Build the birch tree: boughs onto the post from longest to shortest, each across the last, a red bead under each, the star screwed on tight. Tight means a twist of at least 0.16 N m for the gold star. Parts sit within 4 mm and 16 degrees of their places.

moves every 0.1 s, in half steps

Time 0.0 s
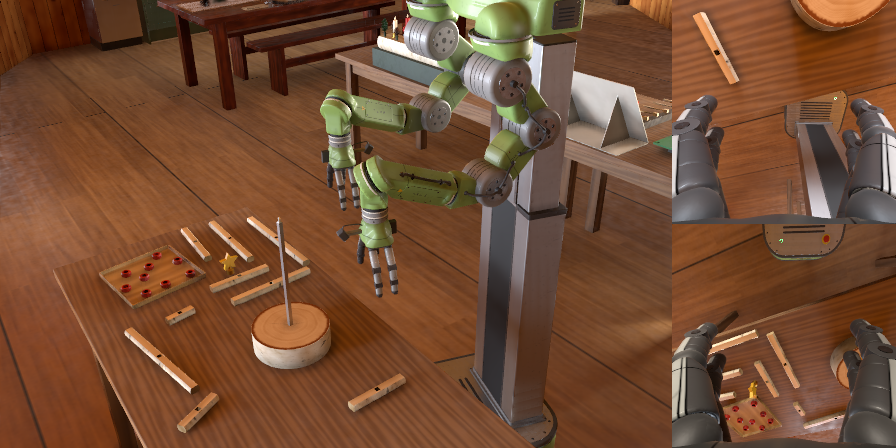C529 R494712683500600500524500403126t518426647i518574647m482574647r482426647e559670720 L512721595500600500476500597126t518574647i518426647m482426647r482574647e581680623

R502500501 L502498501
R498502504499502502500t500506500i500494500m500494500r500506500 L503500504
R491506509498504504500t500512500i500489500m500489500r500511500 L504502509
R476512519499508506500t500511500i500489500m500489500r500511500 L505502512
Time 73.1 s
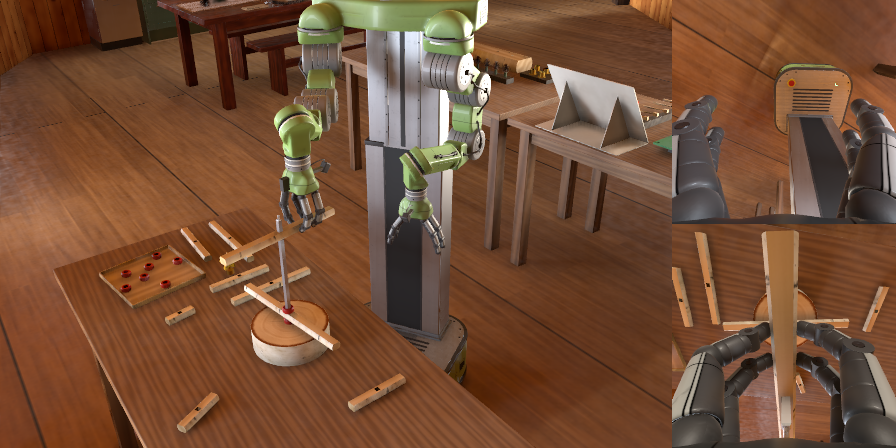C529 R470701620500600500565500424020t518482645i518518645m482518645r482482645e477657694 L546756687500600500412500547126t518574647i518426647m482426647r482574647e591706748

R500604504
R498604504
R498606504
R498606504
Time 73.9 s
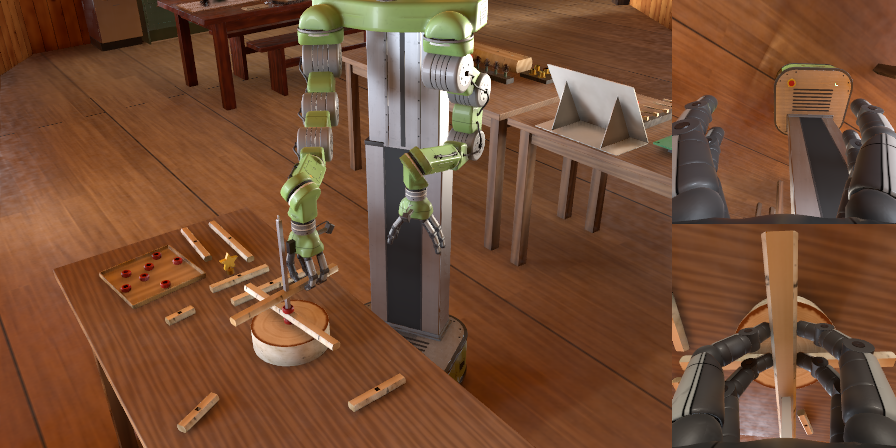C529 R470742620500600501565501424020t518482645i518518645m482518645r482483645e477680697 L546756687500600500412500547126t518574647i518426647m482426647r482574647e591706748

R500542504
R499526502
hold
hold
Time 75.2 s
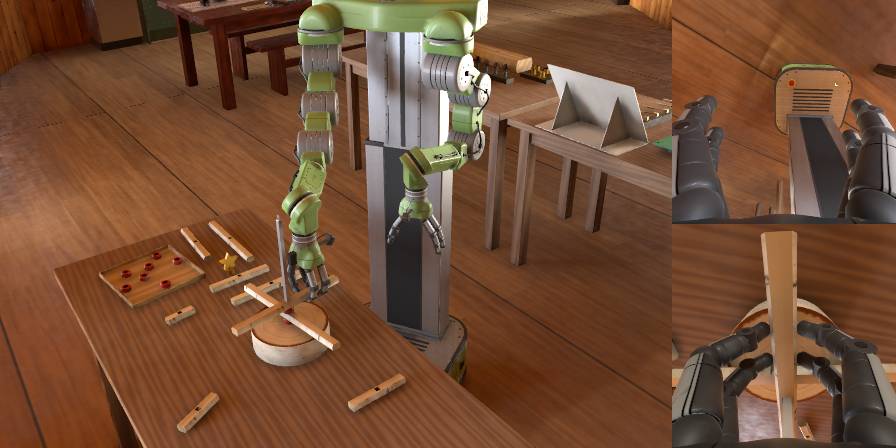C529 R469749620500600500565500424025t518479646i518520646m482521646r482480645e477682697 L546756687500600500412500547126t518574647i518426647m482426647r482574647e591706748

Rt500494500i500506500m500506500r500494500
Rt500493501i500508501m500509501r500492501
Rm500507501r500493501
Rt500497501
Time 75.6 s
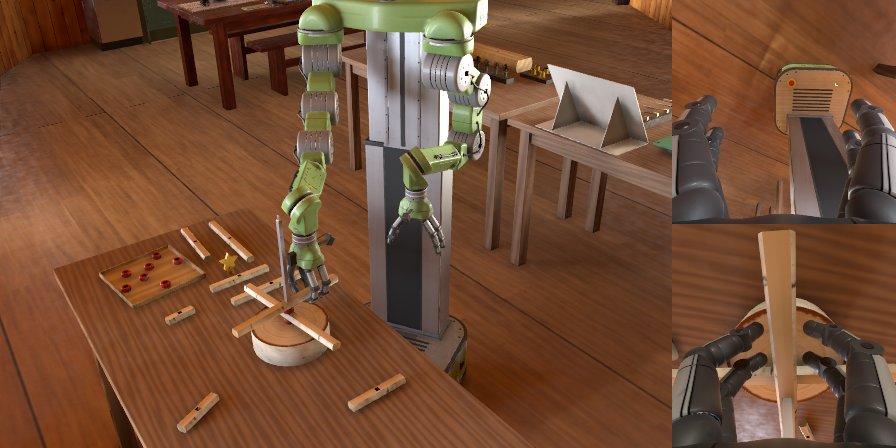C529 R469749620500600500565500424039t518473646i518527646m482528647r482473646e477682697 L546756687500600500412500547126t518574647i518426647m482426647r482574647e591706748

R501496503t500498500
R503488504i500501500r500499500
R503476506r500499500
R512458516
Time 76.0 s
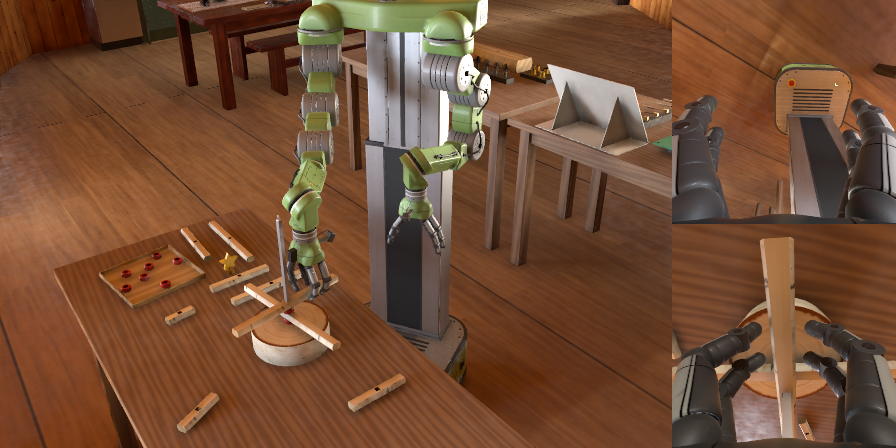C529 R470746621500600500565500424041t518471646i518528646m482528647r482472646e478682698 L546756687500600500412500547126t518574647i518426647m482426647r482574647e591706748

R513446527
R479454543497502505500
R439472554493506510500
R410488558492508511500
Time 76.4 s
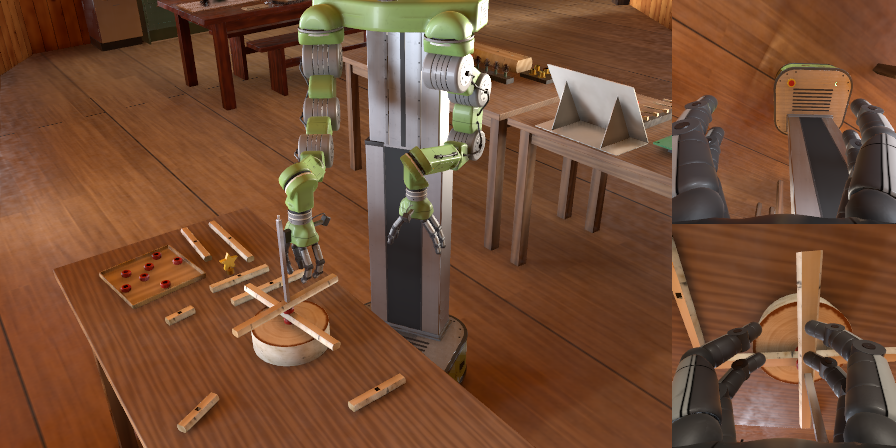C529 R464738629495600495563499423042t518471646i518529646m482529647r482471646e477688706 L546756687500600500412500547126t518574647i518426647m482426647r482574647e591706748

R400496555492508511500
R396502553493508512500
R396506553493508512500
R397508552493508512500
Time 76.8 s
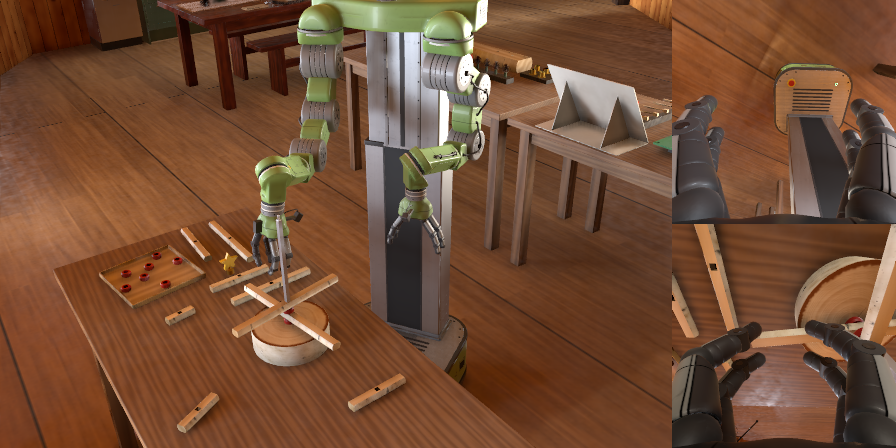C529 R442739639487599490559499419042t518471646i518529646m482529647r482471646e471695717 L546756687500600500412500547126t518574647i518426647m482426647r482574647e591706748

R399510553492508514500
R400512551492508514500
R401514553492508514500
R402516552492508514500
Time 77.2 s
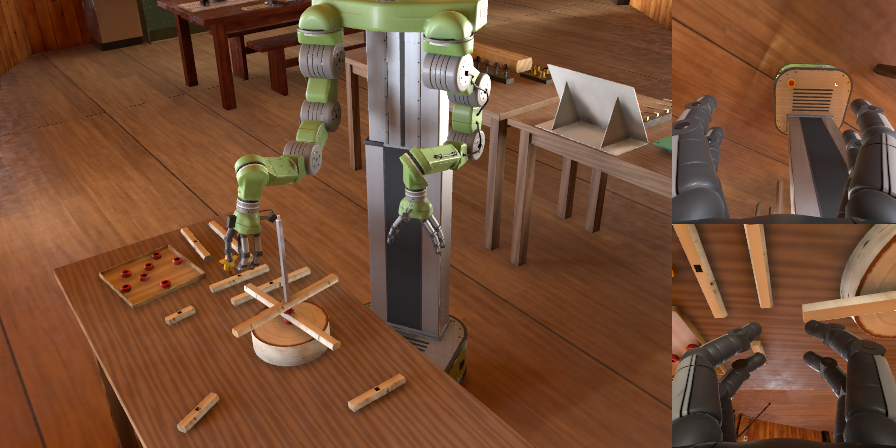C529 R421741650478596485554500416042t518471646i518529646m482529647r482471646e466701726 L546756687500600500412500547126t518574647i518426647m482426647r482574647e591706748

R402518552492508514500
R403520550492508514500
R403522550492508514500
R404522548492508514500
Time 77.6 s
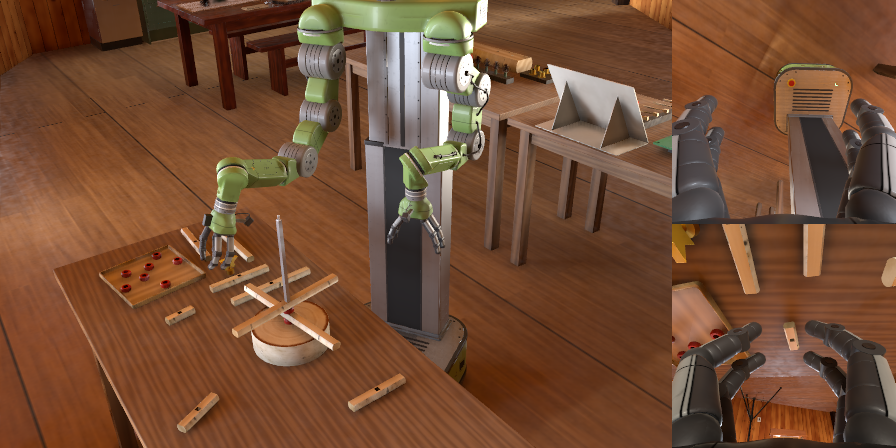C529 R400746660468593482550500413042t518471646i518529646m482529647r482471646e462706733 L546756687500600500412500547126t518574647i518426647m482426647r482574647e591706748

R404522548492508514500
R405522551492508514500
R403522550492508514500
R403522550491508516500
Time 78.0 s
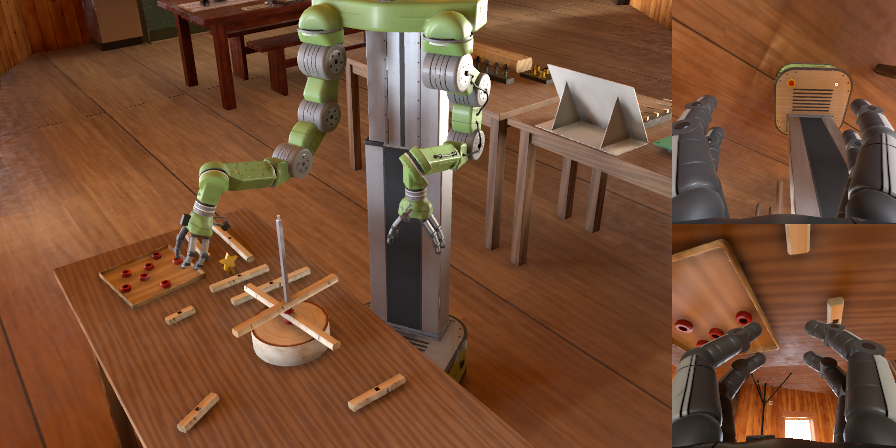C529 R379751670459589479545500411042t518471646i518529646m482529647r482471646e457708738 L546756687500600500412500547126t518574647i518426647m482426647r482574647e591706748

R404522548493508517500
R406522549494508515500
R404522548494508515500
R403522550492508514500
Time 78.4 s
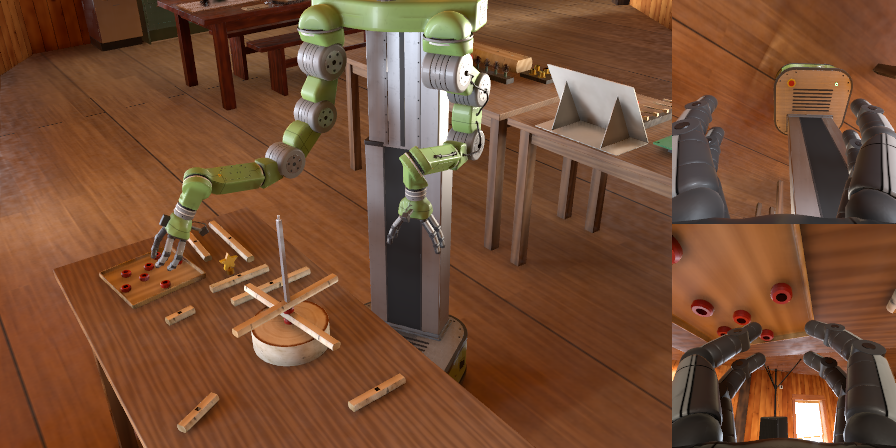C529 R359756679449583478540500408042t518471646i518529646m482529647r482471646e452709741 L546756687500600500412500547126t518574647i518426647m482426647r482574647e591706748

R406522547494508515500
R416520543494508515500
R429516535495506513500
R450510525495504509500
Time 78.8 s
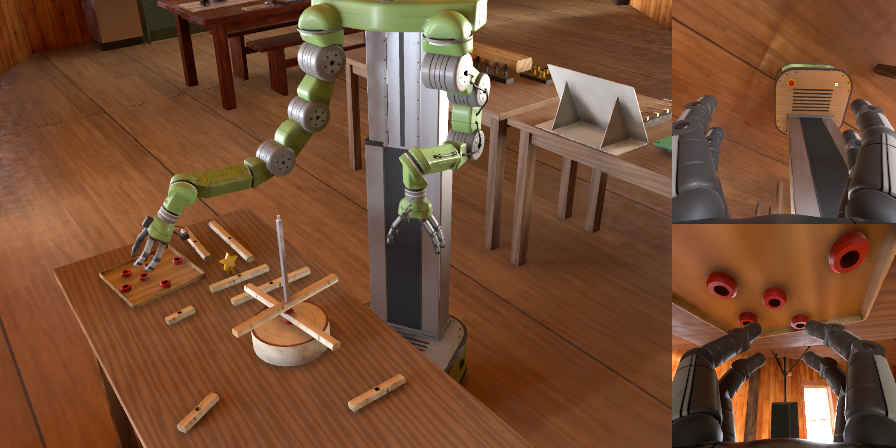C529 R342760688441578478535500406042t518471646i518529646m482529647r482471646e445708743 L545756687500600500412500547126t518574647i518426647m482426647r482574647e591706748

R471504516
R489502508
R497496501501500503500
hold
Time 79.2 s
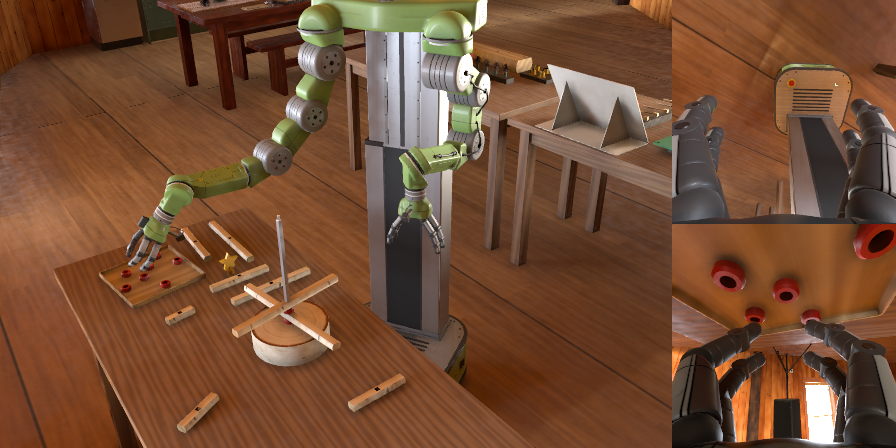C529 R339760689440577478535500406042t518471646i518529646m482529647r482471646e442707743 L545756687500600500412500547126t518574647i518426647m482426647r482574647e591706748

hold
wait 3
R504498500
hold
R503498499
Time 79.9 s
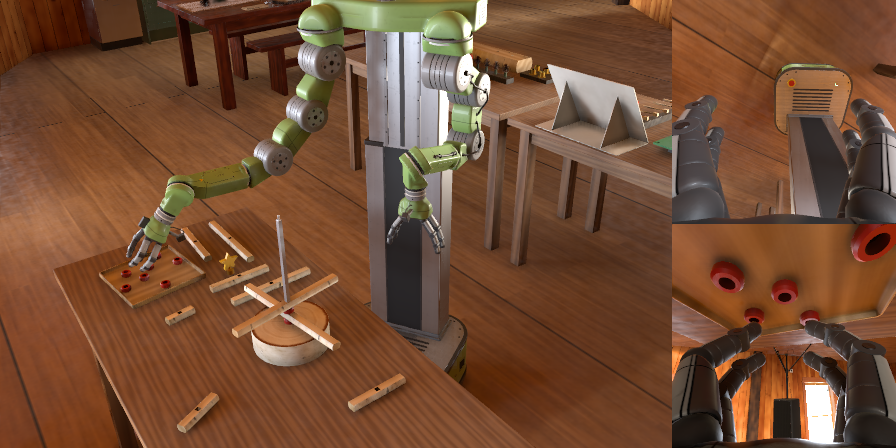C529 R339760689440577478535500406042t518471646i518529646m482529647r482471646e443707743 L545756687500600500412500547126t518574647i518426647m482426647r482574647e591706748

hold
hold
R502510501
R501522498
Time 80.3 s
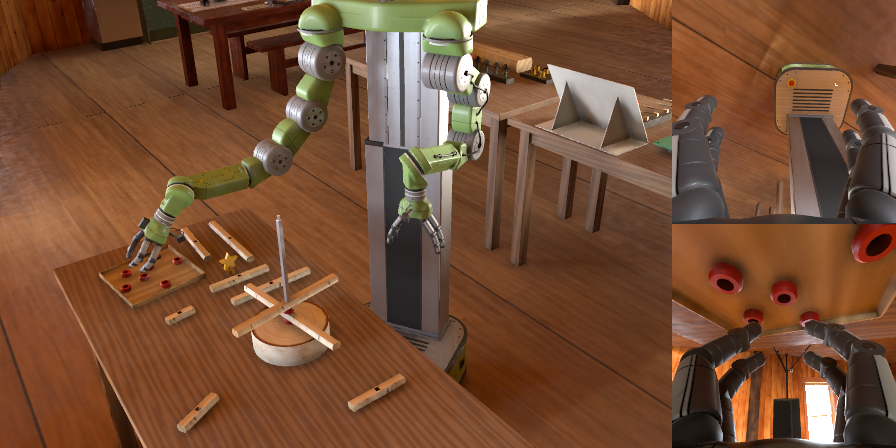C529 R339762689440577478535500406042t518471646i518529646m482529647r482471646e443707743 L545756687500600500412500547126t518574647i518426647m482426647r482574647e591706748

R501538498
R501544498
R502540501
R502526501
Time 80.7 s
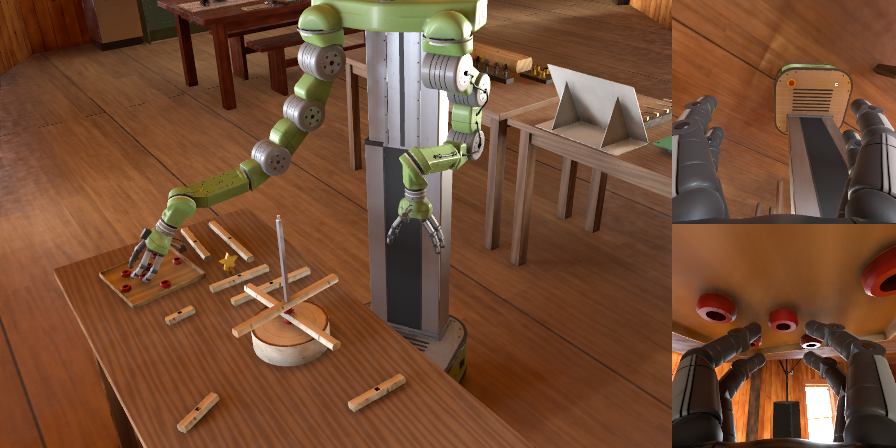C529 R339770688440577478535500406042t518471646i518529646m482529647r482471646e441706742 L545756687500600500412500547126t518574647i518426647m482426647r482574647e591706748

R502510501
hold
hold
hold
Rt500502500i500498500m500497500r500502500
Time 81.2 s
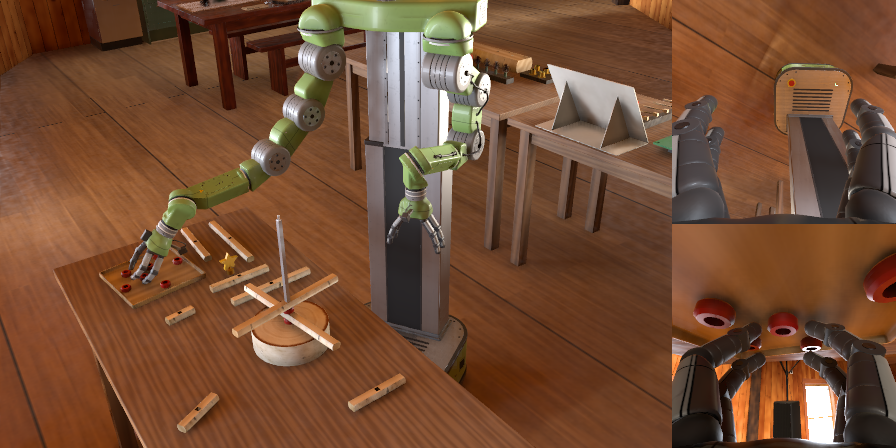C529 R339771688440577478535500406041t518471646i518528646m482528647r482471646e441706742 L546756687500600500412500547126t518574647i518426647m482426647r482574647e591706748

R502502501t500508500i500496500m500495500r500504500
Rt500504500m500495500r500504500
R502502501500500500500t500504500i500496500m500495500r500504500
R501502503t500504500i500496500m500495500r500504500
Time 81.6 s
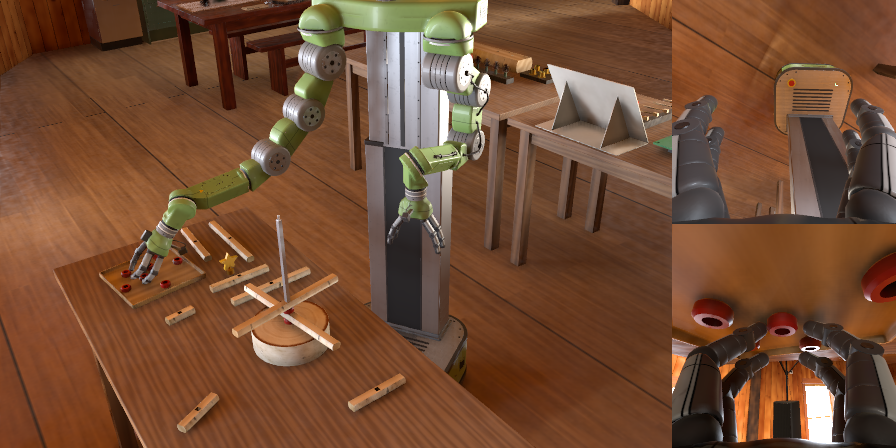C529 R339771688440576477535500406034t518477646i518527646m482523647r482476646e441706742 L546756687500600500412500547126t518574647i518426647m482426647r482574647e591706748

Ri500496500r500504500
Ri500496500r500504500
Ri500495500
hold
Ri500495500
Ri500495500
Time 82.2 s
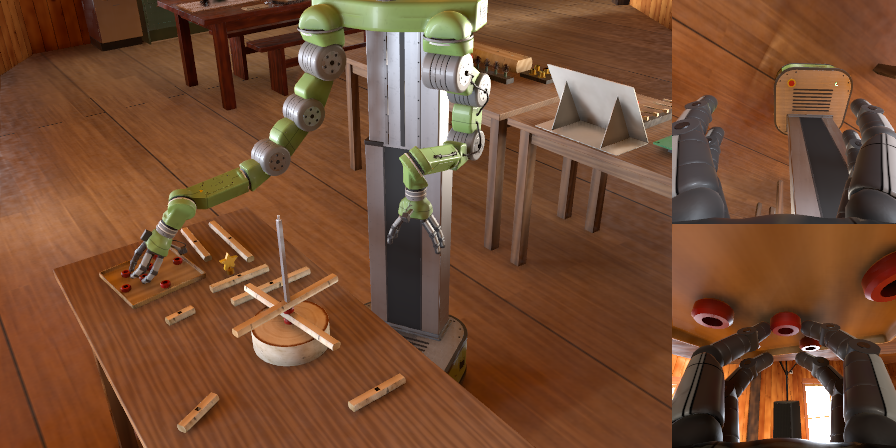C529 R339771688440576477535500406028t518480646i518524647m482520647r482480646e441706742 L546756687500600500412500547126t518574647i518426647m482426647r482574647e591706748

Rt500504499i500494499m500494499r500505499
Rt500508497i500488496m500488496r500511496
Rt500510497i500485495m500486495r500514495
Rt500507498i500488496m500492497r500507497
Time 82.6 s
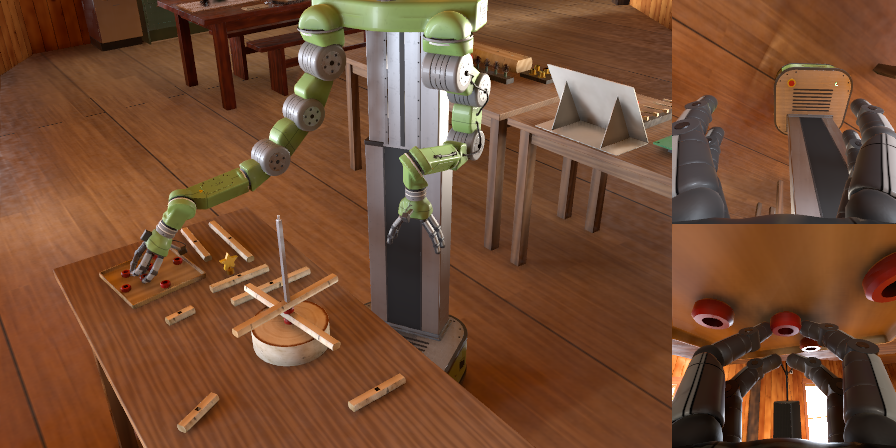C529 R339771688440576477535500406024t518482646i518522646m482508643r482491642e441706742 L546756687500600500412500547126t518574647i518426647m482426647r482574647e591706748

Rt500506499i500491498m500499500r500501501
Rt500504499i500494499m500504502r500496502
Rt501500500i500499500m500509503r500491503
Ri500500501m500509503r500491503
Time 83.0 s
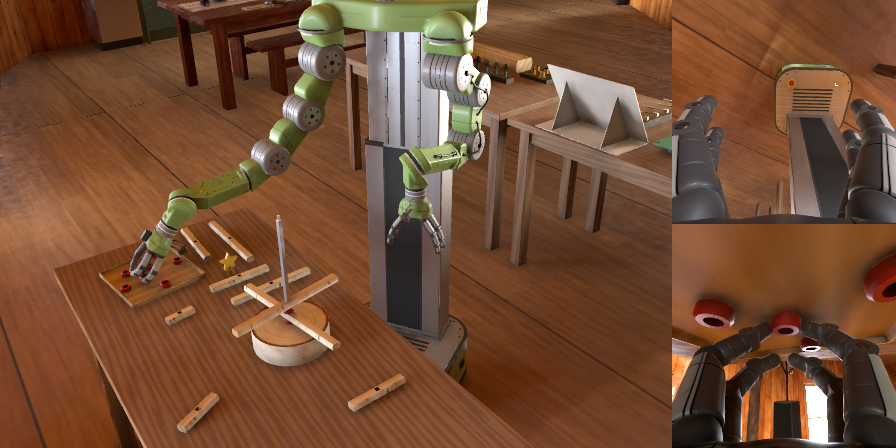C529 R339771688440576477535500406025t518481646i518523646m482513645r482486645e441706742 L546756687500600500412500547126t518574647i518426647m482426647r482574647e591706748

hold
R502500501
R502492501
R504476500
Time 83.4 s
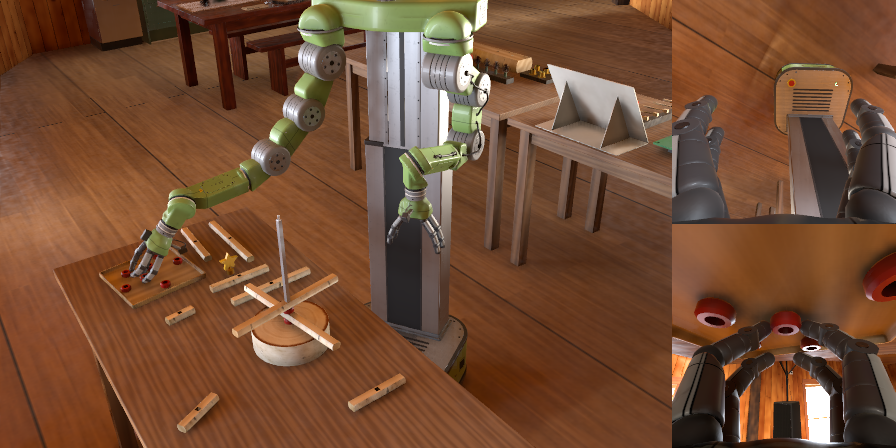C529 R339770688440577478535500406027t519481646i518524647m482517646r482482646e441706742 L545756687500600500412500547126t518574647i518426647m482426647r482574647e591706748

R513452493i500499499
R526434485t499500500
R547424468
R563422454500502500500t500501500i500498500
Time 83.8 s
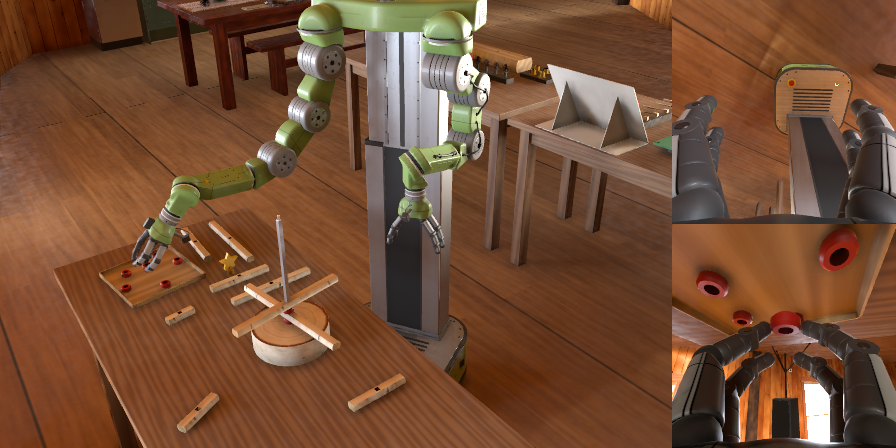C529 R346757684440576478535500406027t518481647i518524646m482517646r482482646e446708742 L545756687500600500412500547126t518574647i518426647m482426647r482574647e591706748

R570422449t500502499i500497499m500499499r500502499
R573422448t500503499i501496499m500498499
R572422450
R573422448500502500500i501496499m500498500r500502499
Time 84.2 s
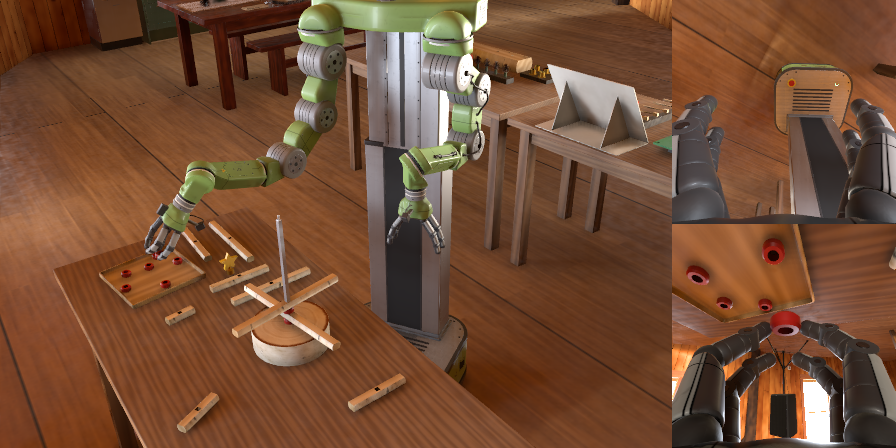C529 R360742673439576478534500406026t518481646i518523646m482516645r482483646e453709740 L545756687500600500412500547126t518574647i518426647m482426647r482574647e591706748

R573422448t500504499i501495499m500498500r500503499
R573422448i501495499
R573422448t500503499i501496499r500501500
R573422448i501497499m500501500r500499500
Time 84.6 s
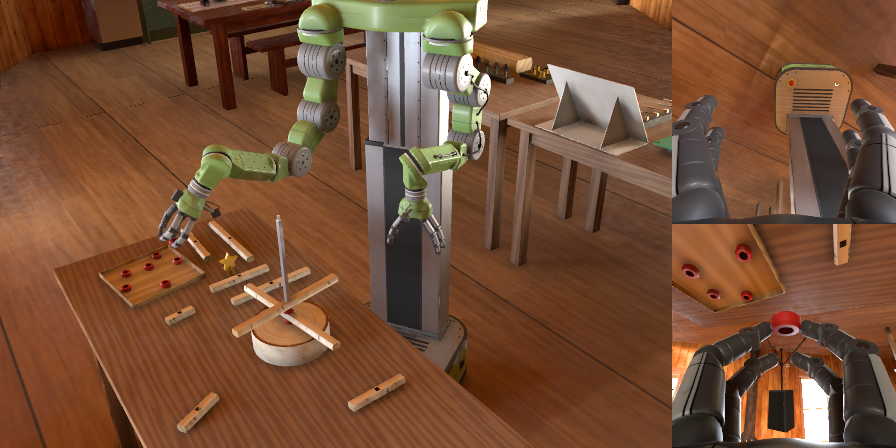C529 R375726663439576478533500406025t518482646i518523646m482514645r482485645e457706735 L546756687500600500412500547126t518574647i518426647m482426647r482574647e591706748

R573422448t500501500i501497500r500498501
R573422448500502500500i501498500m500502501
R572420450i501498500m500502501r500498501
R572422450i501498500
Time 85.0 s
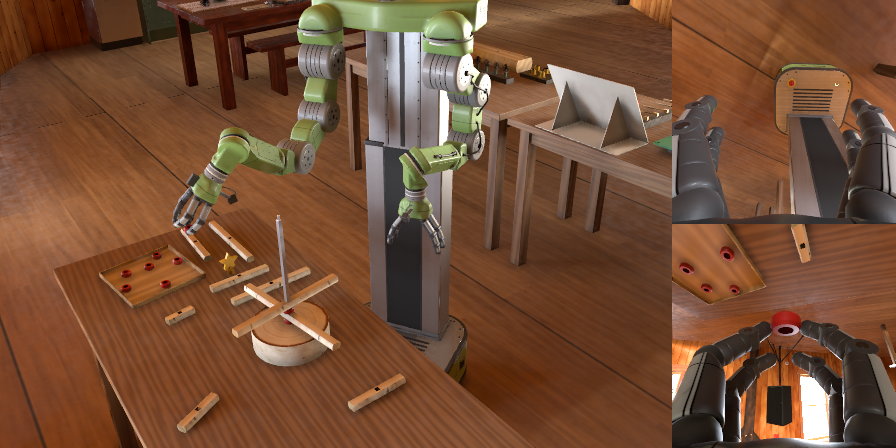C529 R390711653438576479532500405026t518481647i518523647m482516646r482484646e460700727 L546756687500600500412500547126t518574647i518426647m482426647r482574647e591706748

R573420448
R573422448i501499499m500501500r500499500
R575424449t500501500
R577428450501502498500r500499500
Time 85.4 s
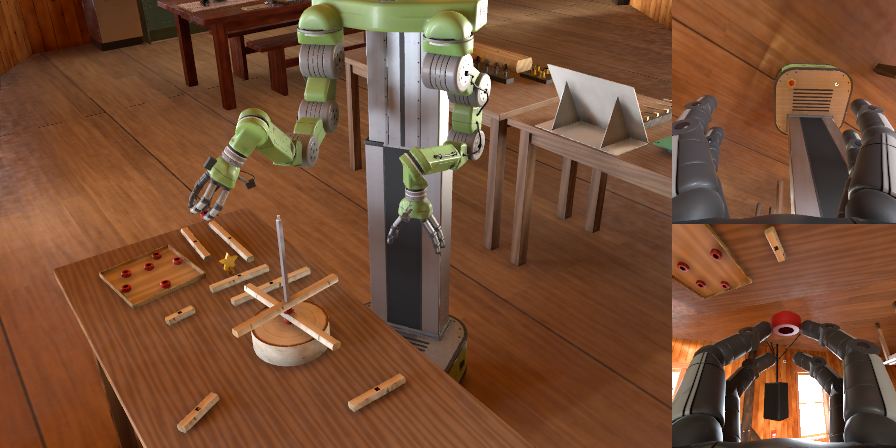C529 R405695642439576479532500405027t518481647i518524646m482517646r482483646e465691717 L546756687500600500412500547126t518574647i518426647m482426647r482574647e591706748

R578432449m500501500
R579436445
R582442444
R585448443
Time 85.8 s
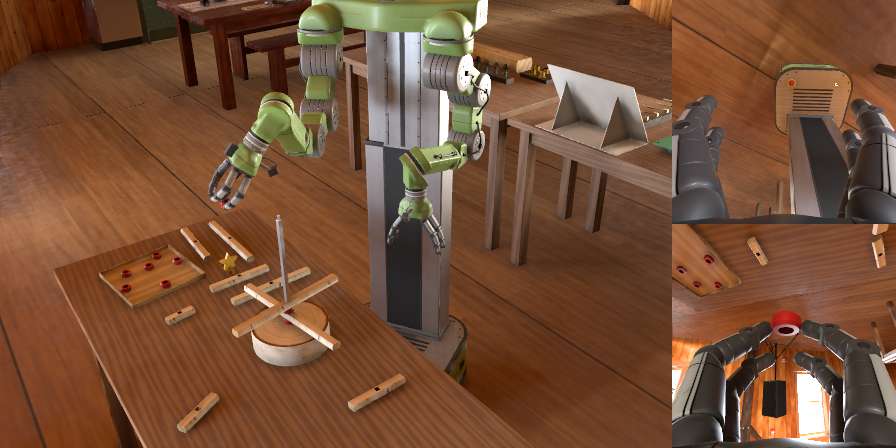C529 R421683630439576480531500405027t518481647i518524646m482518646r482482646e471680706 L546756687500600500412500547126t518574647i518426647m482426647r482574647e591706748

R588456443498500499500
R589462439
R589472439
R589480439500502500500e549442460
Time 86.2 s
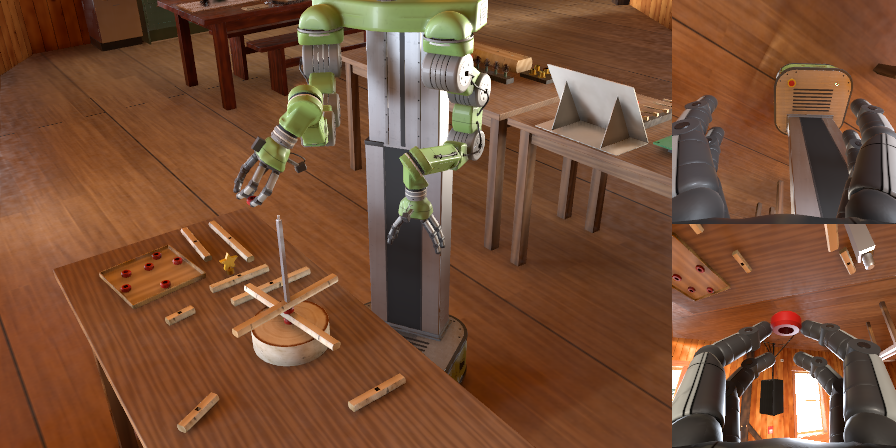C529 R440676617439577480531500405027t518481647i518524646m482518646r482482646e480668697 L546756687500600500412500547126t518574647i518426647m482426647r482574647e591706748

R582490444e543446466
R570496454e535458473
R548502469e526474482
R529502484e513486489
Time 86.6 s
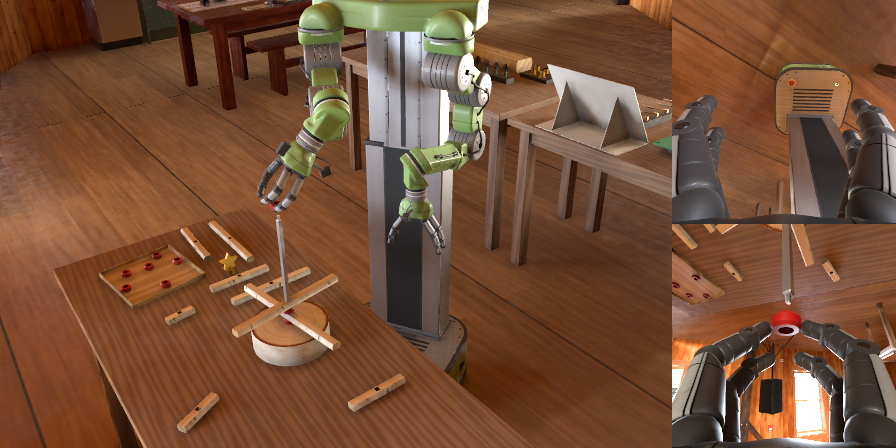C529 R453676608438576482529501404027t518481647i518524646m482518646r482482646e488658691 L546756687500600500412500547126t518574647i518426647m482426647r482574647e591706748

R513500493e505494496
Re503500499
hold
hold
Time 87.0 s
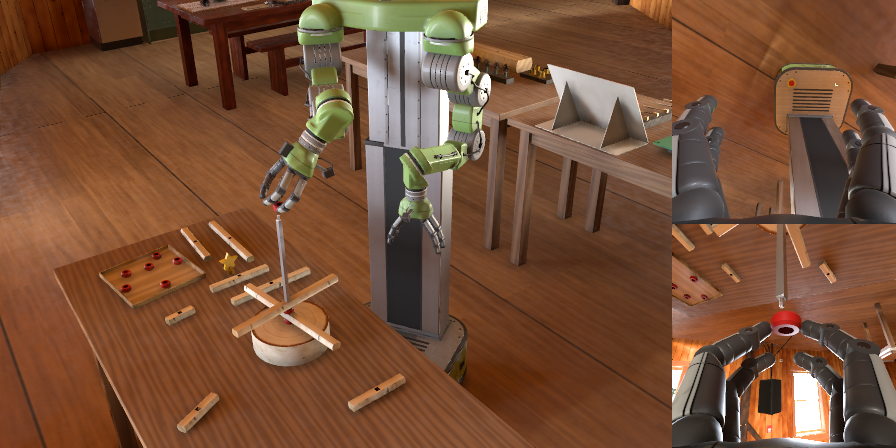C529 R454676607439577481530500405027t518481647i518524646m482518646r482482646e489658690 L546756687500600500412500547126t518574647i518426647m482426647r482574647e591706748

hold
hold
R495498504
R494498506
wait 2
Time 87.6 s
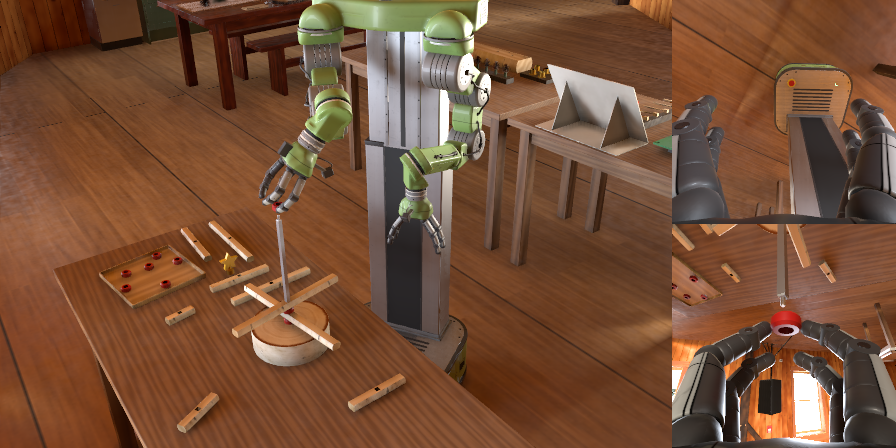C529 R454676607439577481530500405027t518481647i518524646m482518646r482482646e488658691 L546756687500600500412500547126t518574647i518426647m482426647r482574647e591706748

hold
R495508504
R493516505
R493524505
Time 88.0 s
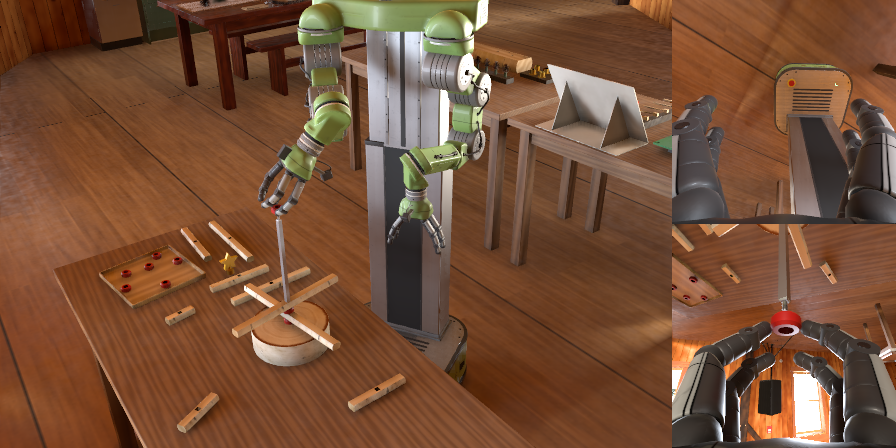C529 R453678608439577481530500405027t518481647i518524646m482518646r482482646e488660691 L546756687500600500412500547126t518574647i518426647m482426647r482574647e591706748

R495524504
R498526504
R500530504
R501536503
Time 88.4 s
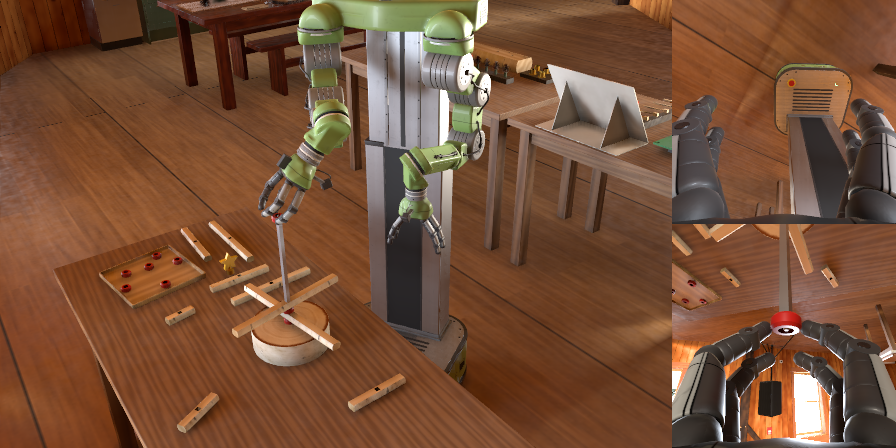C529 R452684608439577481530500405027t518481647i518524646m482518646r482482646e488664692 L546756687500600500412500547126t518574647i518426647m482426647r482574647e591706748

R501544503
R498564504i500499500
R498584504
R498600504
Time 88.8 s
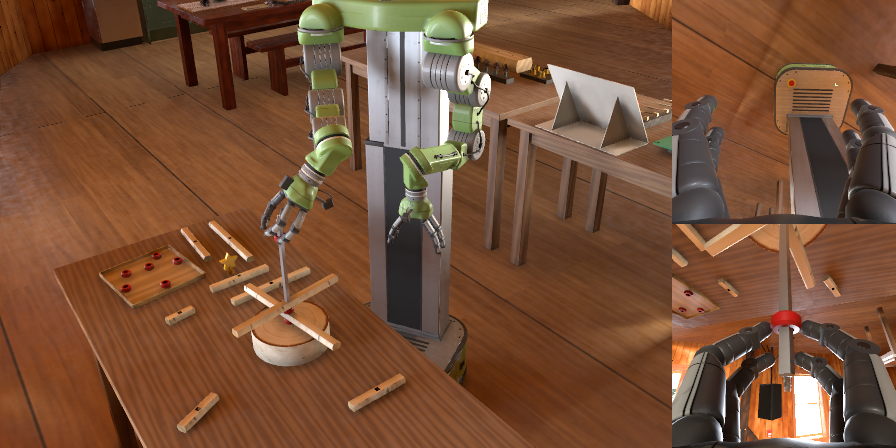C529 R452699608439577481530500405027t518481647i518524646m482518646r482482646e488671693 L546756687500600500412500547126t518574647i518426647m482426647r482574647e591706748

R500606504
R500610504i500498500
R501606503
R501606503
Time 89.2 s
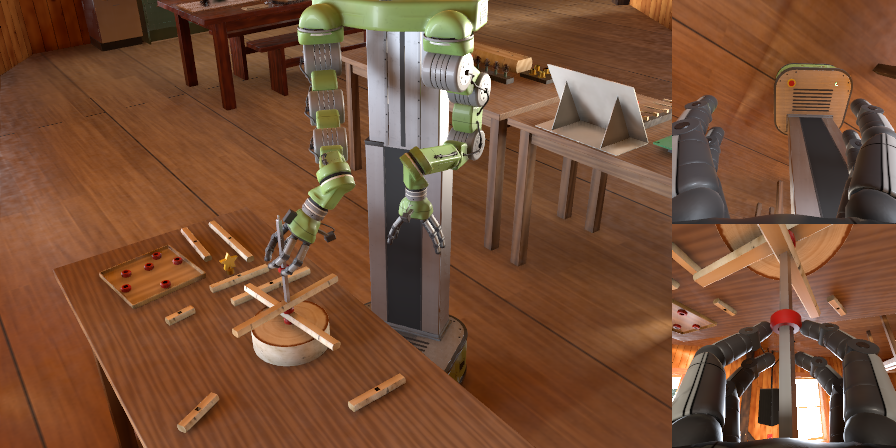C529 R452722608438577481530501405026t518482647i518523647m482518646r482482646e488680696 L546756687500600500412500547126t518574647i518426647m482426647r482574647e591706748

R501602503
R498586504
R499566502
R499544502
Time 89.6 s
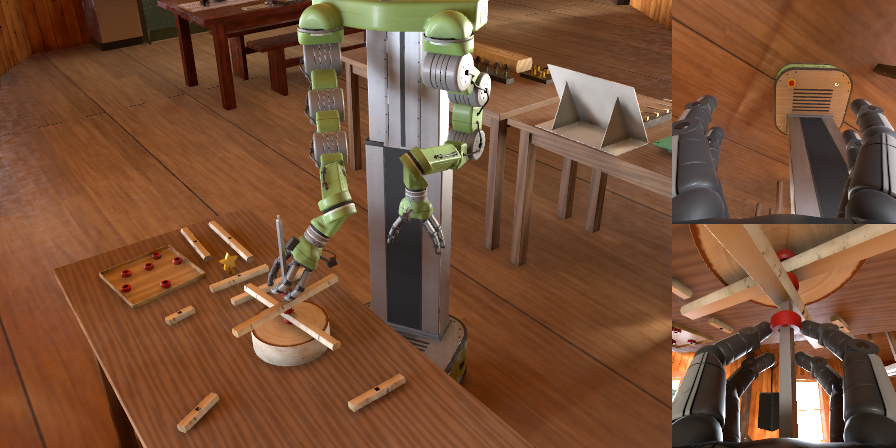C529 R452739608438577481530501405026t518482647i518523647m482518646r482482646e488683697 L546756687500600500412500547126t518574647i518426647m482426647r482574647e591706748

R501526503
R500512504
hold
hold
hold
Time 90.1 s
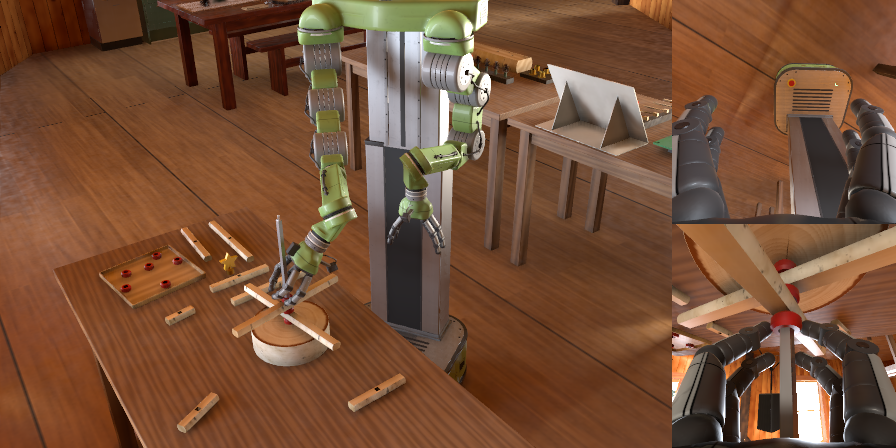C529 R452741608439577481530500405026t518482647i518523647m482518646r482482646e488684697 L546756687500600500412500547126t518574647i518426647m482426647r482574647e591706748

Rt500499500i500499500r500499501
Rt500496500i500501500m500504501r500496501
Rt500492500i500503500m500508501r500492501
Rt500492500i500504500m500509500r500492500
R499498502
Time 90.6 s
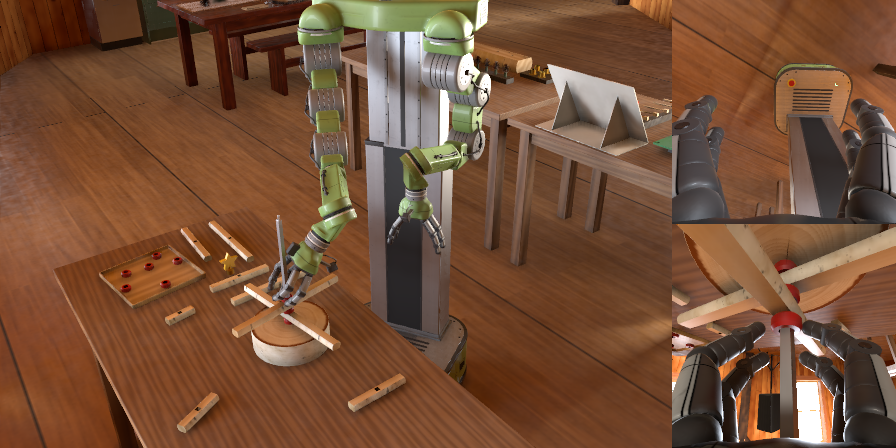C529 R452741608439577481530500405037t518474647i518526647m482525647r482475647e488684697 L546756687500600500412500547126t518574647i518426647m482426647r482574647e591706748

hold
hold
Rr500499500
R504496505
R514492508
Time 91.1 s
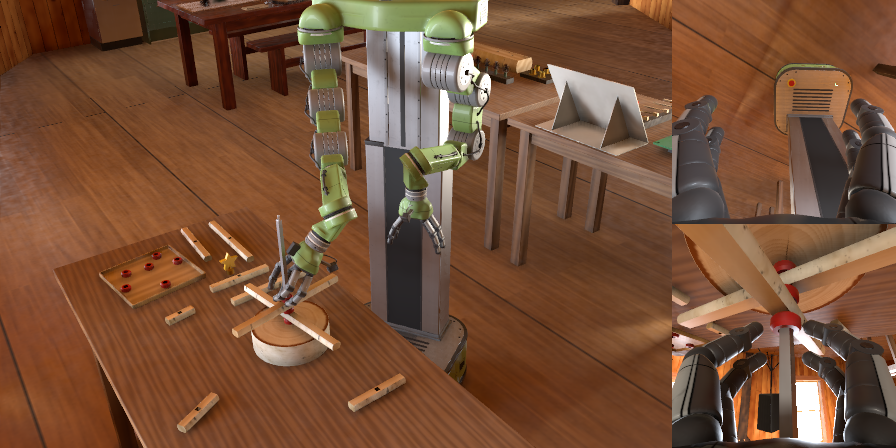C529 R453741608439577481530500405039t518472647i518527647m482527646r482473647e488684697 L546756687500600500412500547126t518574647i518426647m482426647r482574647e591706748

R534484514
R554474522
R574466531500498500500
R590464539501490498500
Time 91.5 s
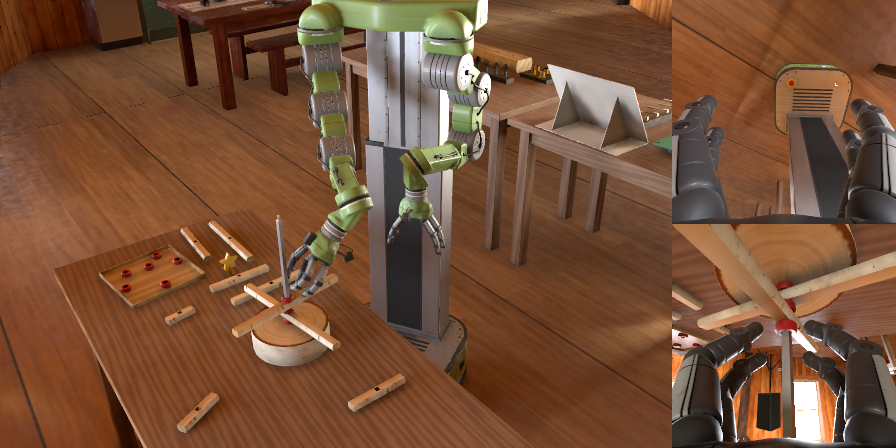C529 R466736612439577479532500405039t518472647i518528647m482527646r482473647e492688701 L546756687500600500412500547126t518574647i518426647m482426647r482574647e591706748

R578476553504480493500
R543494573506472489500
R502510590507466488500
R472516599507464488500
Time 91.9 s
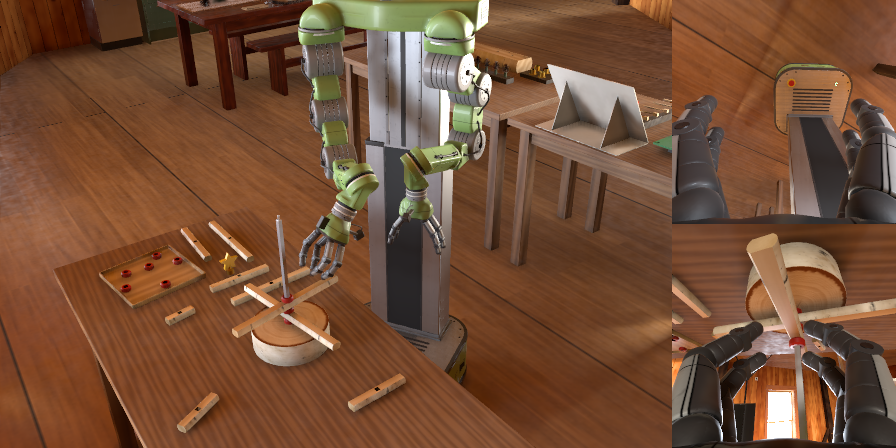C529 R473735627451582470551499414039t518472647i518528647m482527646r482473647e493702717 L546756687500600500412500547126t518574647i518426647m482426647r482574647e591706748

R454520602508464489500
R443520601510464490500
R439522601512464491500e463532603 Le500502500
R437522600512464491500
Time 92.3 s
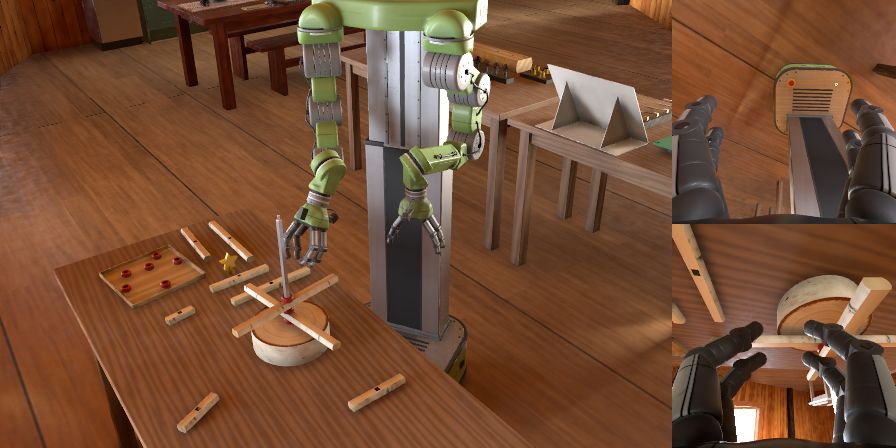C529 R462739647466587464572499431039t518472647i518528647m482527646r482473647e485713739 L546756687500600500412500547126t518574647i518426647m482426647r482574647e591706748

R434522601511466492500
R433522600511466492500
R432520597513466493500
R432522597513466493500
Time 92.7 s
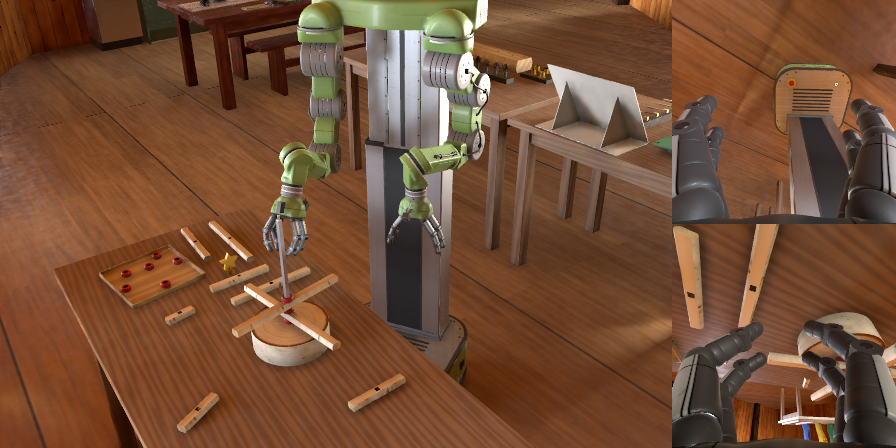C529 R449744667480591464587499451039t518472647i518528647m482527646r482473647e481716756 L546756687500600500412500547126t518574647i518426647m482426647r482574647e591706748

R432522597512466495500
R434522598514466496500
R435522597515466497500
R435522597515466497500
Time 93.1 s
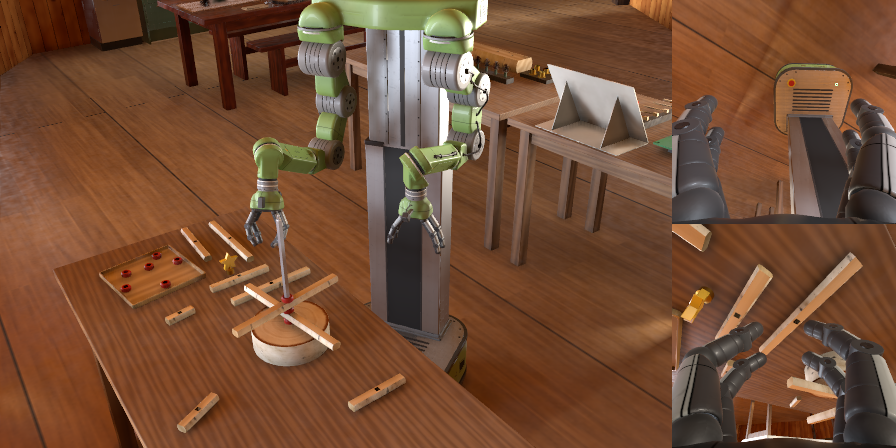C529 R436748687492595469596499474039t518472647i518528647m482527646r482473647e482716765 L546756687500600500412500547126t518574647i518426647m482426647r482574647e591706748

R435524597514466499500
R435522597514466499500
R434522594516466500500
R433522596515466501500
